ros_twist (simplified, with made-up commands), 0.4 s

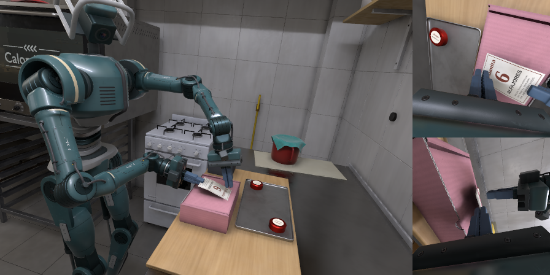R 490 -34 108, 99 -3 -16, 16 0 99, 0. L 594 -36 125, 27 -1 -96, -96 2 -28, 3. Base. Camera 672 -794 529, -22 93 -31, 96 26 10

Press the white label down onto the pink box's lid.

right_twist: {linear: {x: -0.008, y: -0.002, z: -0.013}, angular: {x: 0.00, y: 0.08, z: 0.00}}
right_gripper: {position: 0.000}
left_twist: {linear: {x: -0.001, y: 0.002, z: -0.070}, angular: {x: 0.00, y: 0.00, z: 0.00}}
left_gripper: {position: 0.007}
cmd_vel: {linear: {x: 0.000, y: 0.000}, angular: {z: 0.000}}
